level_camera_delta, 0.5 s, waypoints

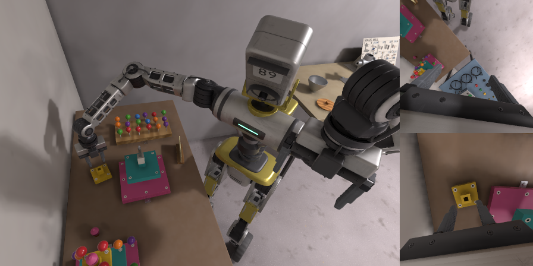R -386 855 629, 0 100 0, 83 0 55, 46. L 235 356 237, 0 100 0, 80 0 -60, 110. Base. Camera 962, 6 71 70, 100 -9 0

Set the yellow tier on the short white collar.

R500560500 L500500500
